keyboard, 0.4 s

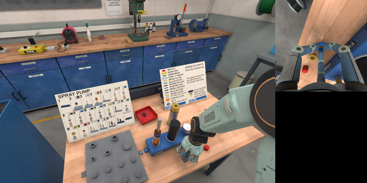R 255 659 292, 0 100 1, -34 -1 94, 17, tips 0 -15 145, 15 8 145, -16 9 146. Base. Camera 669, 0 62 78, 100 0 0

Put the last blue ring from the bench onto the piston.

> a1 r7 x15
